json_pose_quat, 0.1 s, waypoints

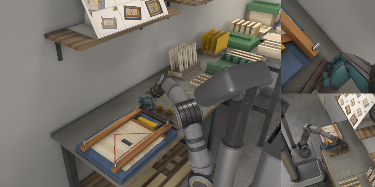R 501 -188 14, 0 0 -100, 100 1 0, 5, tips 15 26 91, 15 50 92, 6 36 62. Base. Camera -221 674 807, 56 -64 -53, -75 -66 -1
{"arm": {"position": [0.501, -0.188, 0.014], "rotation": [0.002, 0.705, 0.709, -0.001], "gripper": 0.005, "thumb": [0.015, 0.026, 0.091], "index": [0.015, 0.050, 0.092], "middle": [0.006, 0.036, 0.062]}, "base": [0.000, 0.000, 0.000]}

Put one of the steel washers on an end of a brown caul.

{"arm": {"position": [0.500, -0.187, 0.033], "rotation": [0.001, 0.707, 0.707, -0.001], "gripper": 0.000, "thumb": [0.015, 0.030, 0.088], "index": [0.016, 0.044, 0.089], "middle": [0.006, 0.036, 0.058]}, "base": [0.000, 0.001, 0.000]}
